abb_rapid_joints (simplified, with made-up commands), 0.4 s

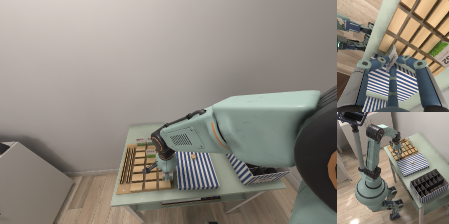R joints -33 5 125 -9 41 39, 293 193 73, 0 0 -100, 100 -1 0, 19, tips 0 -17 147, 15 9 147, -16 9 146. Torso joints 189. Base. Camera 62 203 622, 77 -6 -64, -8 -100 0
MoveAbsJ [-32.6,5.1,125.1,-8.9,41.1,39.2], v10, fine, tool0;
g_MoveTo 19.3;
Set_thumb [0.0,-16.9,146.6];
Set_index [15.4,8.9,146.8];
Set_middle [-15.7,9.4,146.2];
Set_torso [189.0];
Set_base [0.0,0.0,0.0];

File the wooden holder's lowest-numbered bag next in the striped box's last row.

MoveAbsJ [-32.7,4.7,125.9,-9.0,40.8,39.4], v10, fine, tool0;
g_MoveTo 4.4;
Set_thumb [0.0,-9.0,146.5];
Set_index [7.7,4.3,146.8];
Set_middle [-9.5,5.4,146.7];
Set_base [-0.1,-0.1,0.0];
